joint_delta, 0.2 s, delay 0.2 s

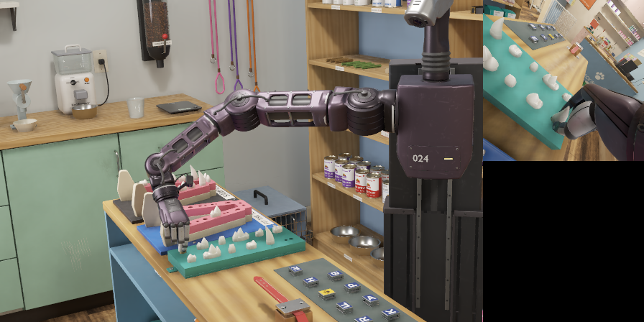R joints 63 97 -102 58 -23 65 73, 263 -591 45, 0 0 -100, 76 64 0, 5, tips 13 26 104, 13 51 106, 5 37 60, -8 34 53, -18 33 48. Torso joints 711. Base. Camera 1787 19 712, -92 -27 -27, -27 96 -5

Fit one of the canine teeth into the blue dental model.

R490578625592387510642495t500506499i501493498m500500498r499501498l500500499 B500500500
